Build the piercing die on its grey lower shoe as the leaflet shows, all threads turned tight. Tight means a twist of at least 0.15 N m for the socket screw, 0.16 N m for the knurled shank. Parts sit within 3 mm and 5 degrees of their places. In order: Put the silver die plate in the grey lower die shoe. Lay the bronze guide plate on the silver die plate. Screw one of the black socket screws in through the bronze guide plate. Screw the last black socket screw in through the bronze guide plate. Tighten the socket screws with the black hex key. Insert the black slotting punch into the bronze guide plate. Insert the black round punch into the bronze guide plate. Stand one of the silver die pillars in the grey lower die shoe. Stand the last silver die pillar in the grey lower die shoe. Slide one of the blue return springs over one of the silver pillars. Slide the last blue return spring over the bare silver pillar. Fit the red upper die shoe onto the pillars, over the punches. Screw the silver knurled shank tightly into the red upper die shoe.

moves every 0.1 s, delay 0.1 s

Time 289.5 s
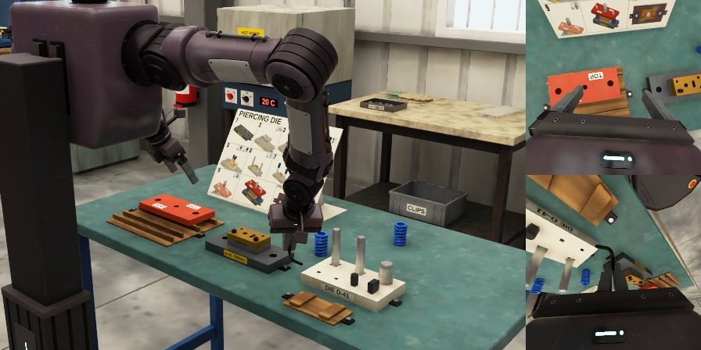C518 R517654590492587548402502480005e515536507 L447640682541586530558500419110e342593675

R524524453495471470500e497497497
R522532459495474473500e504508502
R514534472496481480500
R506530487498488487500
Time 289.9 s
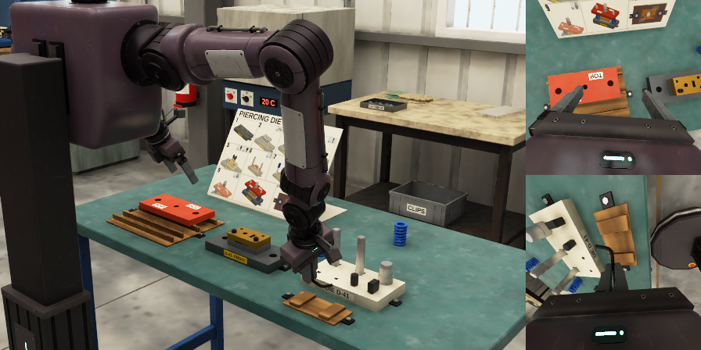C518 R528665570512590542429537440005e514535506 L447640682541586530558500419110e342593675

R501523496499494493500
R499515499
R498507500
hold
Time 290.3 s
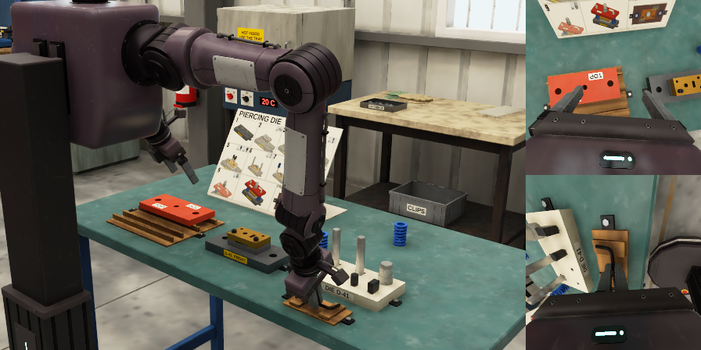C518 R530676567519589542442544432005e517543509 L447641682541586530558500419110e342593675

hold
hold
R499500500500500500516
hold
